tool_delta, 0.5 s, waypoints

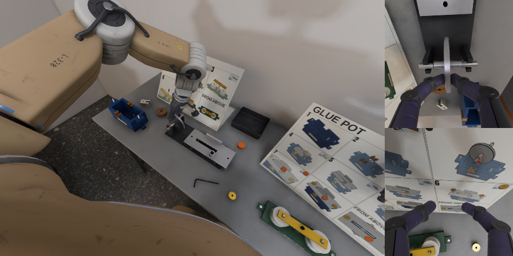R 524 426 64, 25 94 24, 68 0 -73, 39, tips 0 -28 146, 0 28 146. L -78 496 440, -26 95 19, -59 0 -81, 1, tips 0 8 145, 0 -10 146. Base. Head 23 53. Camera 1442, 0 80 60, 100 0 0

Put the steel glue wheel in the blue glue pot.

R500501500500500500501t500500499i500500500 L468502446500500500499t500473483i500541471 B500500500
